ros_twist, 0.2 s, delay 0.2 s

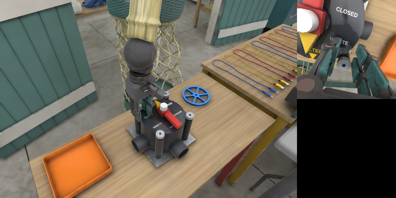R 464 -664 161, 0 -1 -100, -26 -97 1, 32. Camera 751 -974 645, -45 54 -71, 77 63 0

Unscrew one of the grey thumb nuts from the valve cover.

twist: {linear: {x: -0.097, y: 0.082, z: 0.002}, angular: {x: 0.00, y: 0.00, z: 0.01}}
gripper: {position: 0.032}
